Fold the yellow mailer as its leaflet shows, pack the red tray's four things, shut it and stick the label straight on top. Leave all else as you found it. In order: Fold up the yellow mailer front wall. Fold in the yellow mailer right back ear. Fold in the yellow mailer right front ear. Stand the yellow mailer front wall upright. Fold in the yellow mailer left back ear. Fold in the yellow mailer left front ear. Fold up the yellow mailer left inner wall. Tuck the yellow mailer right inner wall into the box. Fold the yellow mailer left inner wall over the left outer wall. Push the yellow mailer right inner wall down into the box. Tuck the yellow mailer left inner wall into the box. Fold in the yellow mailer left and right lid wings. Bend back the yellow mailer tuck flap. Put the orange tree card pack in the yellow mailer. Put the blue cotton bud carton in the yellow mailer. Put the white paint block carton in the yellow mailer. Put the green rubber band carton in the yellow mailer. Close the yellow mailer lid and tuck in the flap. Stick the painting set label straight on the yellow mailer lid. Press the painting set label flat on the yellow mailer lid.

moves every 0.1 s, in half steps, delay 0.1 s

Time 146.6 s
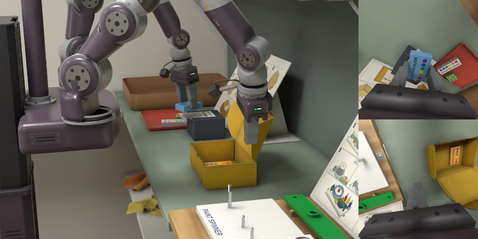C516 R540611596502596527482474595000e491506591 L505622734514598511446499584048e460509713

L523506358497566500500
L528510358497538500500
L532516356496516499500
L534516357
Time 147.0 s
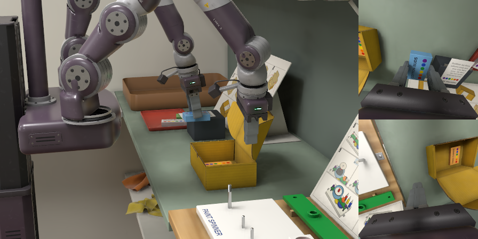C516 R540611596502596527482474595000e491506591 L511623705516599505481498598048e462508700

L531516358
L529514356
L530512359
L540508359
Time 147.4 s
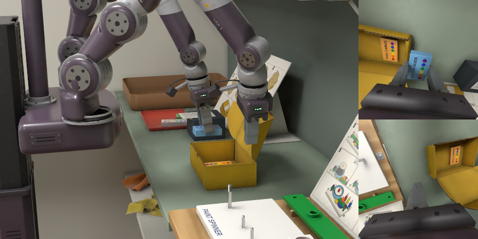C516 R540611596502596527482474595000e491506591 L518627676516599504482499598048e468513685

L547506373
L531502417
hold
hold
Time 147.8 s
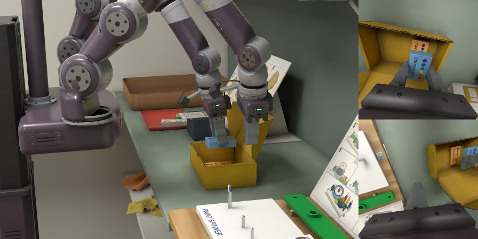C516 R540611596502596527482474595000e491506591 L525628654516599503483500598048e473520672

L497498503
L497502500501500498500
L494524501
L490548500
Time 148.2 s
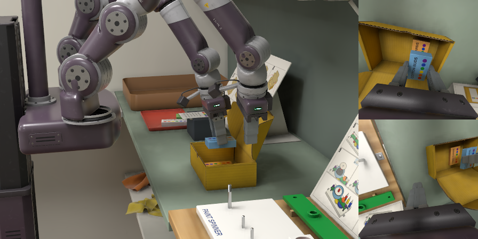C516 R540611596502596527482474595000e491506591 L525629654517598503483500598048e473520672

L492560501
L493558502
L496542502
L499524502498500499516
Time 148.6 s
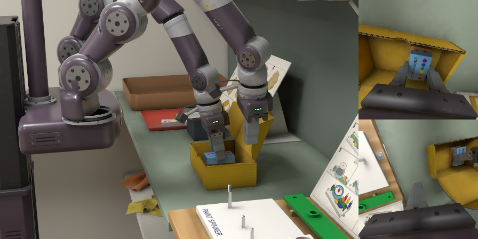C516 R540611596502596527482474595000e491506591 L523641654517599504483499598048e476527670

L499508502
hold
hold
L496490502
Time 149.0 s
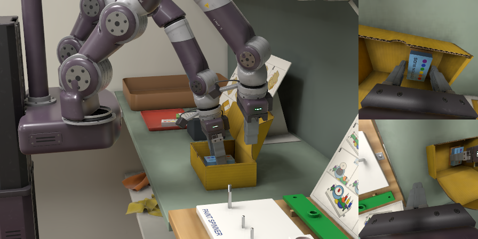C516 R540611596502596527482474595000e491506591 L524643654517598503483500598064e478529669

L495450503
L489412514
L477420554
L464456597
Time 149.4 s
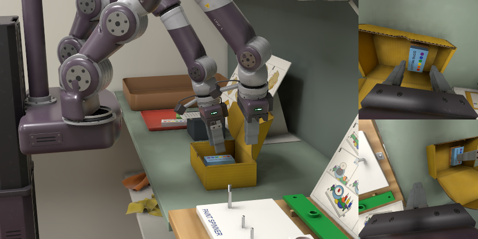C516 R540611596502596527482474595000e491506591 L523632656518598503483501599064e474522671

L460476625
L459482632
L461484633
L463488635
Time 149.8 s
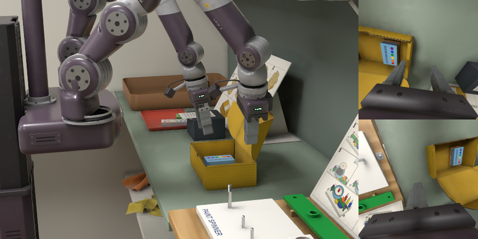C516 R540611596502596527482474595000e491506591 L515627681518598502483501599064e467513685

L465488634503500503500
L467490633
L467492636502502504500
L467494636502504507500
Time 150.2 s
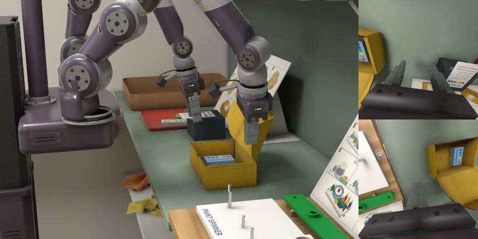C516 R540611596502596527482474595000e491506590 L509625708517598502483501599064e463509700

L466498637502506510500
L465500634501508511497
L464500636501510511500
L463500635503510513500
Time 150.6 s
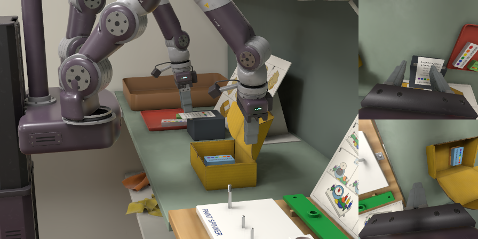C516 R540611596502596527482474595000e491506590 L503624736511599500489501599061e461510714

L463500635501510514500
L464504630501510514496
L469516617502508510500
L474534595504506508500
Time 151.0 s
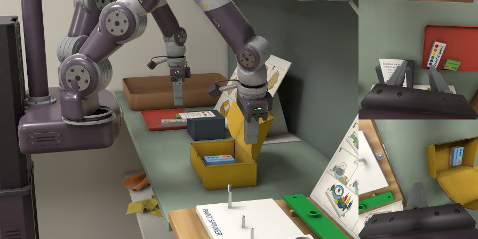C516 R540611597502596527482474595000e491506590 L496625763503600499496501600057e460515730

L483564569503504505500
L489582542
L494560521
hold
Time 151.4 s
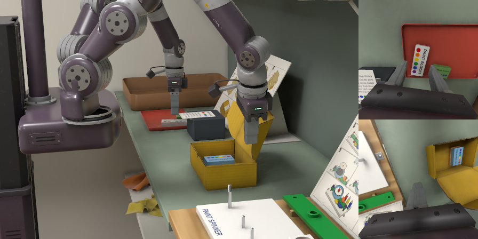C516 R540611597502596527482474595000e491506590 L493639775500600499499501600057e463527741

hold
L497498497
hold
hold
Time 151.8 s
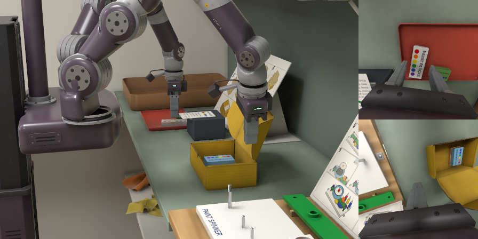C516 R540611596502596527482474595000e491506591 L493640776500600500499500600057e463529742

L501528498
L504552498500502500500
L503548497
L500524500500500500460
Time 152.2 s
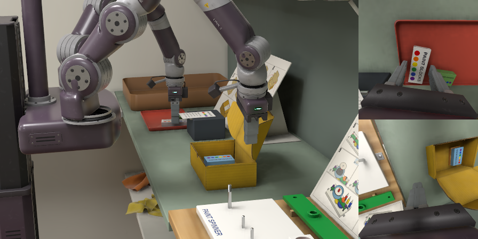C516 R540611597502596527482474595000e491506591 L494647776500600500500500600057e465533744

L498506499501500498460
L497500497501500498460
L497500497500500500490
L498492499500500500490
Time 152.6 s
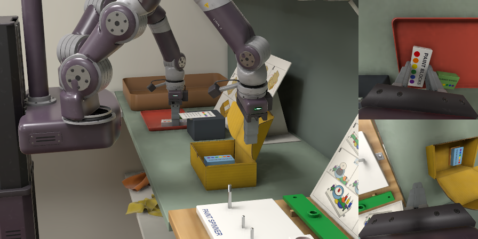C516 R540611596502596527482474595000e491506591 L494649775500600500500500600039e466535745

L497452497500500500490
L497408495
L496388486
L500394474500498500500
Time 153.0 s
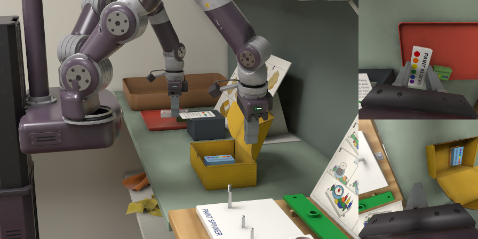C516 R540611597502596527482474595000e491506591 L493637775500600500500500600039e463528742

L511428439499494502500
L521464401497492500500
L530488375497490500500
L533494364498490499500
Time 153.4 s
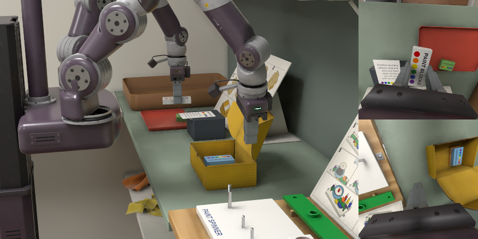C516 R540611597502596527482474595000e491506590 L496624760500600501495499600039e461516731

L533496362498490499500
L532498363498488499500
L532500363497488500500
L533500362497490500500
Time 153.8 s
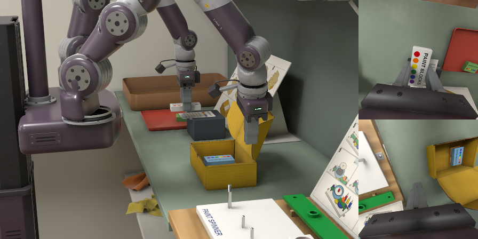C516 R540611596502596527482474595000e491506591 L503624732500600501487499599039e464512716

L533504364497494497500
L533512364
L533516364
L533516364
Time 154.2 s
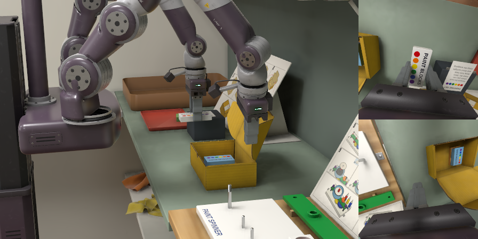C516 R540611596502596527482474595000e491506591 L511626704500600501483499599039e469512701

L530514365
L527512362
L527508362
L530506362
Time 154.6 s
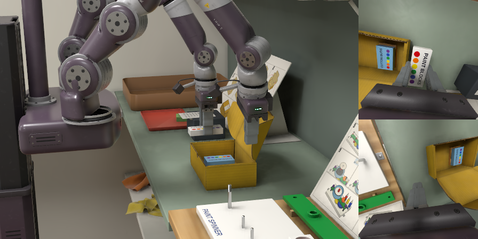C516 R540611596502596527482474595000e491506591 L517629676500600501483499599039e474516686

L533504364
L537502365
L539502367
L535502374
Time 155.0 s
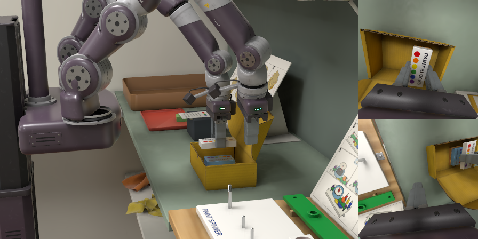C516 R540611596502596527482474595000e491506591 L524630648499600501483499599039e478523670

L520500418
L505498468
hold
hold
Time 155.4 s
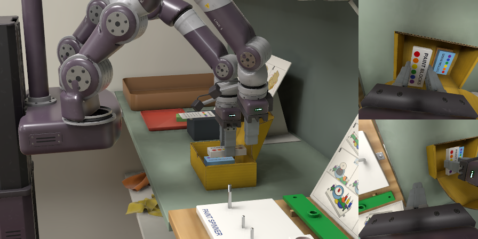C516 R540611596502596527482474595000e491506591 L528631634500600500483500599039e480531661

L499498502
hold
L502516501
L506544502
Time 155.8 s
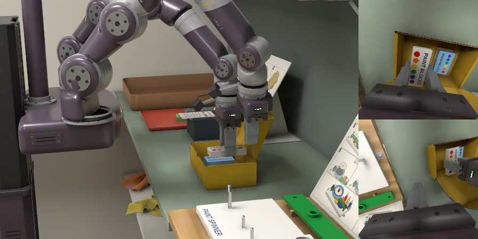C516 R540611596502596527482474595000e491506591 L528631634500600500483500599039e481531661

L507568504
L503578503
L500566500
L497540500
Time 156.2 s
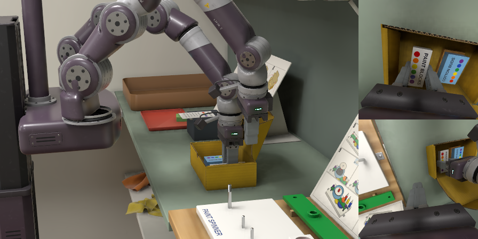C516 R540611596502596527482474595000e491506591 L530645634499600500483500599039e485540660

L496516502500498497515
L497504503
L497502503500500500500
hold
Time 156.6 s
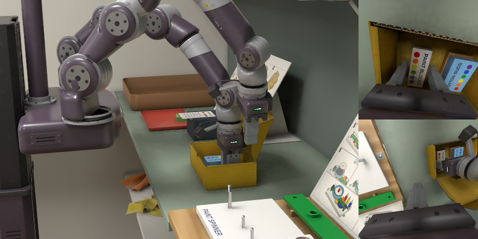C516 R540611596502596527482474595000e491506591 L530649634500600500483500598054e485544659

L497470500
L494422501
L493398505
L491414511
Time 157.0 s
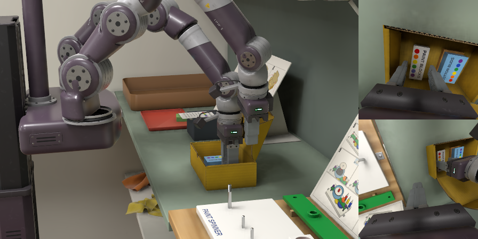C516 R540611596502596527482474595000e491506591 L529639634500600500483500599054e484539660

L484444541
L473470587
L464484620
L459486632
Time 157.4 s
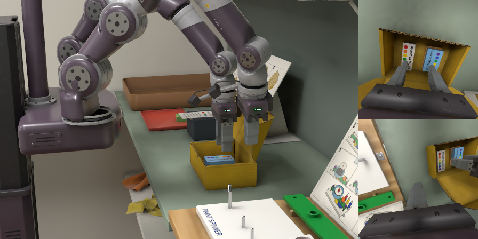C516 R540611596502596527482474595000e491506591 L526630646500600500483501599054e479526666

L458486634
L458488631
L459488632
L464488633
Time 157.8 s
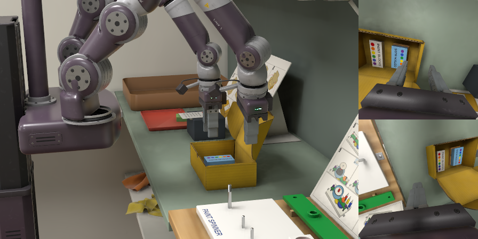C516 R540611596502596527482474595000e491506591 L518627673501600499483501599054e475517681

L468490637
L473490638
L476490638
L477492639503502503500
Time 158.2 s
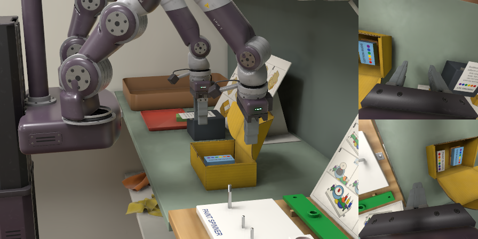C516 R540611596502596527482474595000e491506590 L513625701501600499483501599054e470512696

L477494639503506503500
L477498639502508501500
L478500637503510500505
L478500637503512500500
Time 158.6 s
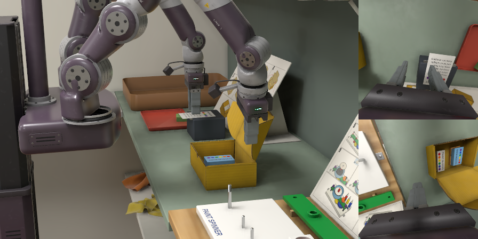C516 R540611596502596527482474595000e491506590 L509624729500600498487502599058e468513712

L478500637504512501505
L478500637504512501500
L480504636502512501505
L480510636502510501500
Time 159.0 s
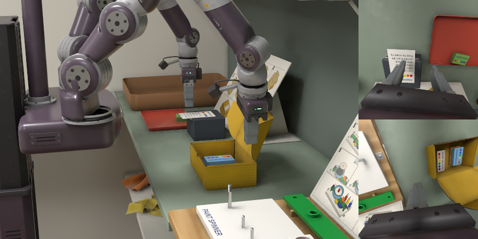C516 R540611596502596527482474595000e491506590 L505625757500600499496501600069e466517726

L478520634503506500500
L479534630
L482550614
L485566588
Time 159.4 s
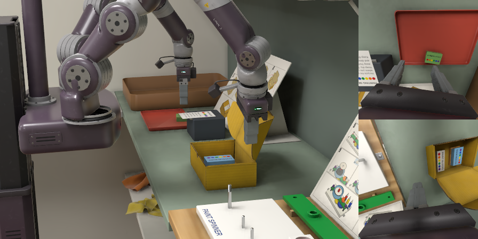C516 R540611597502596527482474595000e491506590 L501630785500600499500501600069e465528742

L490558556503500500503
L495532525
hold
hold
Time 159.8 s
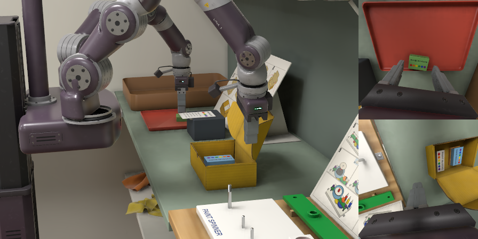C516 R540611597502596527482474595000e491506591 L500640795500600499500501600072e465541751

hold
hold
hold
L493526499500496500500
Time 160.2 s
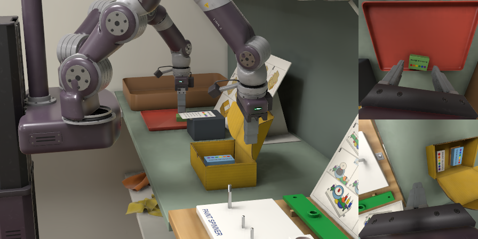C516 R540611597502596527482474595000e491506591 L500640794500600500500500600072e465540751

L487550497500494500500
L488548498
L496524499503498500460
L498508499503500500460
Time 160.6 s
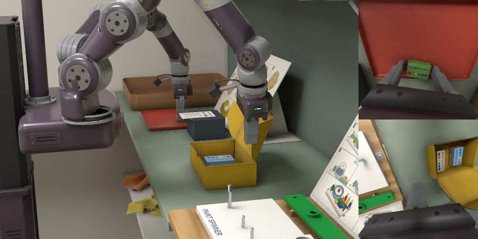C516 R540611597502596527482474595000e491506591 L498648795500600500498500600069e466545753

L500500497500500500460
L497498497500500500490
L498492496500500500490
L500452487500500500490
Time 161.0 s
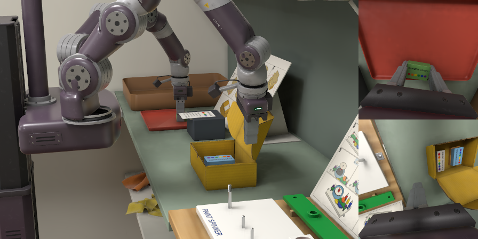C516 R540611597502596527482474595000e491506591 L498649794500600500497500600053e466546753

L503408474
L504390441
L506402407
L512430381499498502500
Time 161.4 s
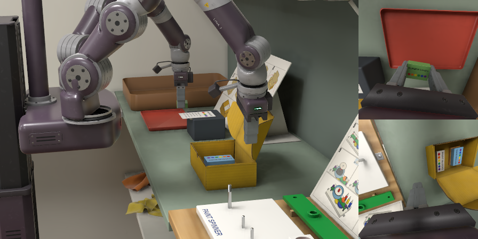C516 R540611597502596527482474595000e491506591 L499632786501600501497499600053e464533747

L515458368497494500500
L516480361497492500500
L517492356497492500500
L516498353497490500500
